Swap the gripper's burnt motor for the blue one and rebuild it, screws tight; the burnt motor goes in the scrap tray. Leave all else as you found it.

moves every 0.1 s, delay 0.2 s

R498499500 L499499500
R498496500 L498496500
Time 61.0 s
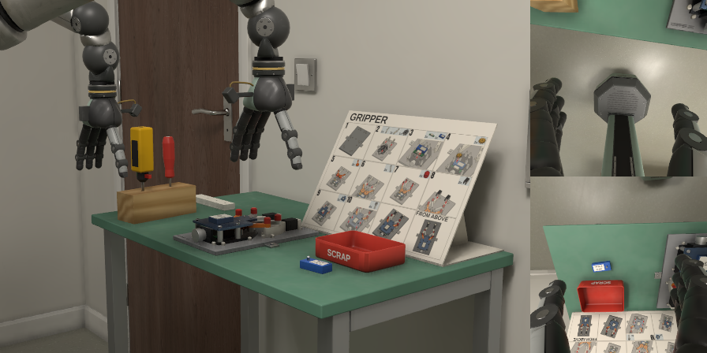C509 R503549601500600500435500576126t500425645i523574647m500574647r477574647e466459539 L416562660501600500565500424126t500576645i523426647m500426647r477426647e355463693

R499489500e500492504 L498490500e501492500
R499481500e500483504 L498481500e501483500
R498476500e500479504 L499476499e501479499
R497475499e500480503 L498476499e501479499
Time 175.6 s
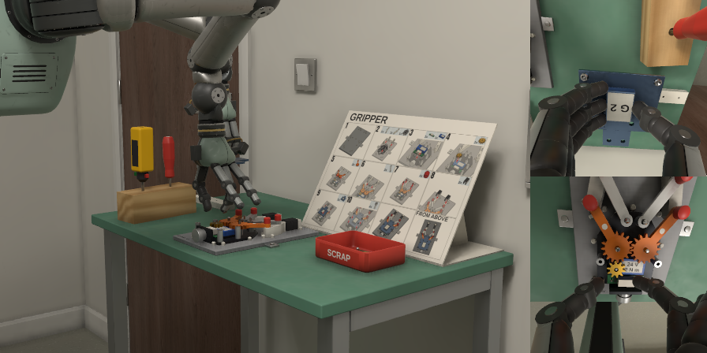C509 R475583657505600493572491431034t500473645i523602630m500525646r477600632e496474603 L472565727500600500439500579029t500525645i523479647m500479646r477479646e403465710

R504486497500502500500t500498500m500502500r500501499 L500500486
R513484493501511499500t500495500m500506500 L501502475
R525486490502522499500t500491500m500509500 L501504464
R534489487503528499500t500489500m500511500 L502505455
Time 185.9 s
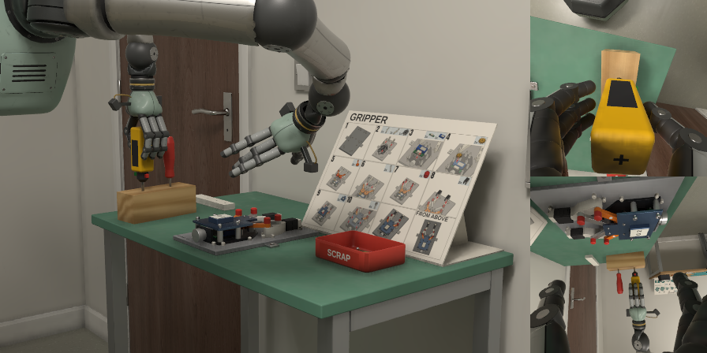C509 R501557641450557565421499439126t500424645i523602629m500574647r477602629e507489528 L427562714499600500430500572054t500537645i523465646m500465646r477465647e363456727

R465489505523501517500 Lt500495500i500504500m500505500r500505500
R472492504518500513500 Lt500495500i500504500m500505500r500505500
R482494502512500508500 Lt500495500i500504500m500505500r500505500
R490497501506500504500 Lt500495500i500504500m500505500r500505500
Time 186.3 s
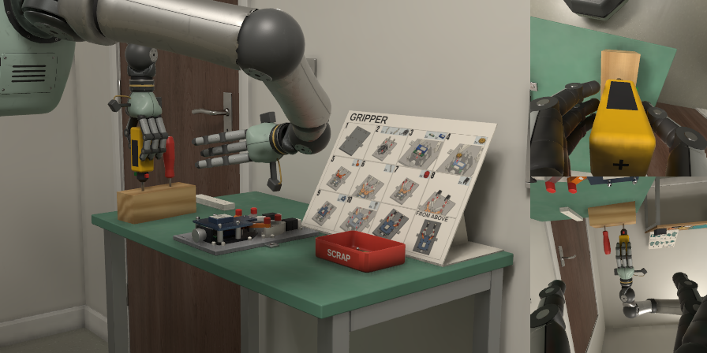C509 R486552644440520578420499439126t500424645i523602629m500574647r477602629e502499520 L427562714499600500430500572043t500531645i523470646m500471647r477471647e363456727

L499499499t500501500i500504500m500499500r500505500
Lt500501500i500499500m500499500r500505500
Li500499500r500505500
Lt500494499i500502500m500503500r500502500
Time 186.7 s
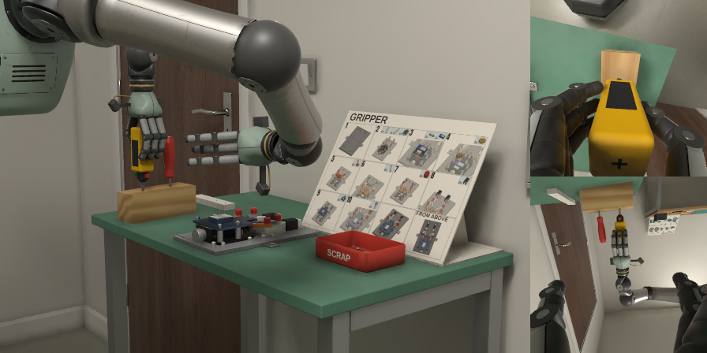C509 R483550644440511579421500439126t500424645i523602629m500574647r477602629e501503519 L427562714499600500430500572040t500530645i523474646m500472647r477476647e363456727

Lt500485496i500507499m500508498r500505498
Lt500485496
Lt500484495i500508498m500508498r500508497
Lt500482494i500509497m500509497r500509497
Lt500481494i500510497m500510497r500510497
Lt500480493i500511497m500511497r500511497
Lt500479493
L499498500m500512497r500511497
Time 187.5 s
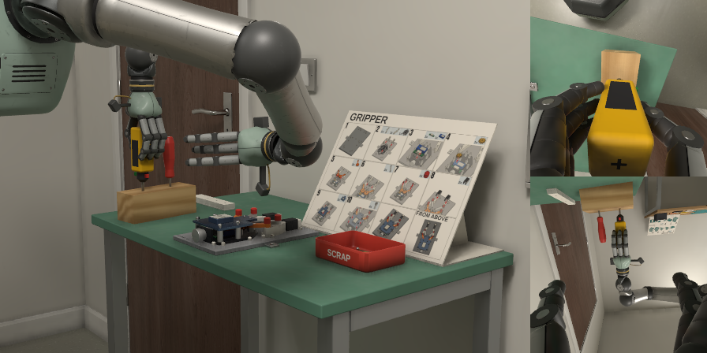C509 R483551644440511579421500439126t500424645i523602629m500574647r477602629e501503519 L427562714499600500430500572036t500528644i523475646m500474646r477478646e363456727

L499492500t500478492i500512497
L499484500r500512496
L499472499t500475491i500513497m500514497r500513496
L499461499t500474490i500514496m500515496r500514495e494480494
L500455499t500473490e495476492
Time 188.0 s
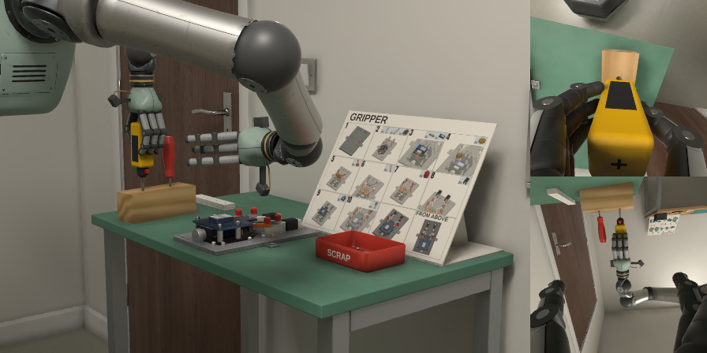C509 R483551644440511579421500439126t500424645i523602629m500574647r477602629e501503519 L427558714499600499430500572036t500528644i523475646m500474646r477478646e362455727

L502458496500502500500e498479492
L511471487500512500500i500515496e513484490
L520486477500523500500e526488489
L526494470500529500500e534490487
